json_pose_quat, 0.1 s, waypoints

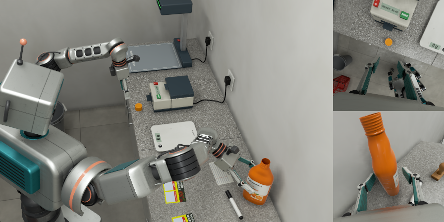R 551 -739 110, 9 -87 -49, -100 -10 0, 92. L 649 6 151, 9 -5 -99, -61 -79 -2, 62. Camera -419 -914 1364, 61 39 -69, 56 -83 3
{"right": {"position": [0.551, -0.739, 0.110], "rotation": [0.338, 0.639, -0.581, 0.374], "gripper": 0.092}, "left": {"position": [0.649, 0.006, 0.151], "rotation": [0.008, 0.945, -0.322, 0.049], "gripper": 0.062}}

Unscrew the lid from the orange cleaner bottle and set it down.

{"right": {"position": [0.545, -0.677, 0.146], "rotation": [0.334, 0.642, -0.581, 0.373]}, "left": {"position": [0.650, 0.006, 0.152], "rotation": [0.007, 0.947, -0.318, 0.050]}}
